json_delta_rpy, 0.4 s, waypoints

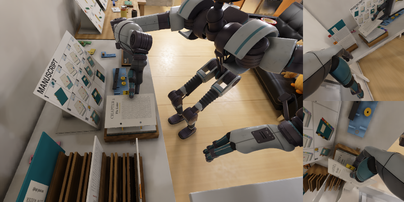R 651 88 129, 53 82 -19, -13 -14 -98, 0, tips 21 48 153, 29 68 154, 6 68 154. L 475 479 157, 0 0 -100, -92 39 0, 119, tips 22 14 152, 30 -130 154, 6 -130 154. Base. Camera 820 481 614, -37 -52 -77, -86 50 8

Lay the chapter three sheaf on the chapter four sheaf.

{"right": {"position": {"x": 0.0, "y": -0.5, "z": -3.3}, "rotation": {"roll": 0.2, "pitch": -2.4, "yaw": 1.5}, "thumb": {"thumb_x": 2.2, "thumb_y": 19.6, "thumb_z": -7.5}, "index": {"index_x": -0.2, "index_y": -10.3, "index_z": -3.9}, "middle": {"middle_x": 0.2, "middle_y": -4.3, "middle_z": -1.5}}, "left": {"position": {"x": -0.2, "y": 0.0, "z": 0.0}, "rotation": {"roll": 0.1, "pitch": 0.0, "yaw": 0.1}}, "base": {"forward": 0.0, "left": 0.1, "turn_left": 0.0}}
